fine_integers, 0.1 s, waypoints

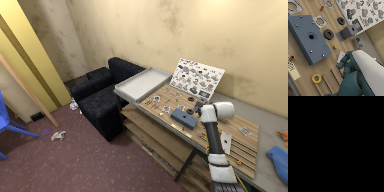R 493 -364 132, -16 -7 -99, 95 -27 -13, 41, tips 15 4 124, 16 77 109, 6 44 74, -10 40 66, -21 39 60. Base. Head 2 39. Camera 78 -1 696, 77 3 -64, 3 -100 0
49258,-36440,13161,-24580,-18795,2624,4126,1523,425,12423,1614,7721,10902,610,4380,7418,-955,4027,6624,-2112,3877,5969,0,0,0,319,6888

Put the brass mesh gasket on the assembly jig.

49180,-36477,6319,-25051,-17108,4662,2899,1551,1665,10807,1617,7730,10746,609,4379,7407,-950,4049,6593,-2095,3877,5965,6,10,6,318,6888
